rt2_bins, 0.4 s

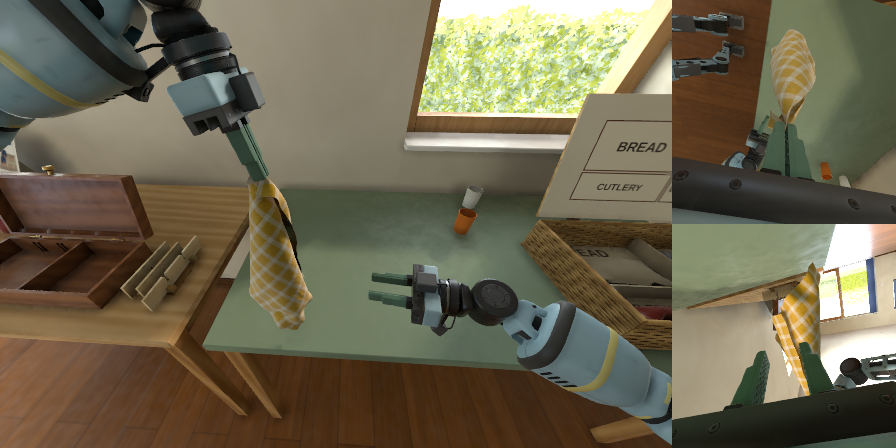R 481 -66 141, 21 97 -13, -98 22 0, 36. L 491 134 395, -1 -24 -97, 100 0 -1, 1. Base. Head 3 39. Camera 191 4 541, 78 4 -63, 5 -100 0

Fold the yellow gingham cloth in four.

0 126 153 124 128 129 93 171 128 128 128 128 128 128 255 128 128 128 128 128
